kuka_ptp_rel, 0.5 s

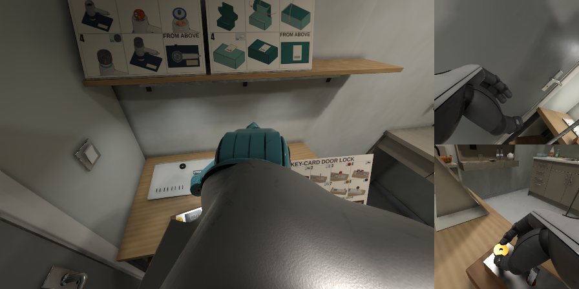R joints -9 64 -41 103 67 -98 -102, 40 -443 908, -34 -51 -79, -83 56 0, 7, tips 15 32 124, 20 64 125, 6 44 72. L joints -40 -5 43 86 115 -83 -42, 117 267 950, 34 -92 -18, -94 -35 -1, 38, tips 15 -20 124, 21 -74 125, 4 -74 125. Torso joints 491. Base. Head -76 40. Camera 44 -82 1557, 19 -74 -65, -97 -25 0

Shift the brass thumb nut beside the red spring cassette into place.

R: PTP_REL {A1 -0.33, A2 0.32, A3 0.75, A4 -0.36, A5 1.13, A6 0.71, A7 0.59}
R: GRIP(0.0)
R: SET_thumb({thumb_x 1.1, thumb_y 0.0, thumb_z 0.2})
R: SET_middle({middle_x 0.1, middle_y 0.1, middle_z -5.2})
L: PTP_REL {A1 0.02, A2 0.01, A3 -0.01, A4 0.03, A5 -0.02, A6 0.04, A7 0.05}
L: GRIP(38.6)
